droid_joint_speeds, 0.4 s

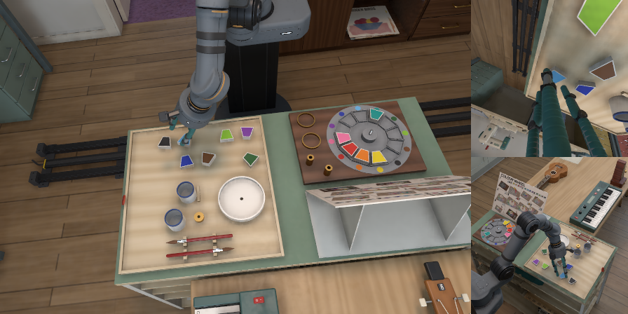R joints 18 0 31 114 -52 54 -156, 475 -273 58, -20 -40 -89, 40 80 -45, 53. Torso joints 688. Base. Camera 1062 -107 880, -50 -1 -87, 10 99 -7

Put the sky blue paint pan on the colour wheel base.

[0.01, 0.00, 0.01, -0.01, -0.01, -0.01, -0.04, 0.58, 0.000, 0.000, 0.000, 0.000]
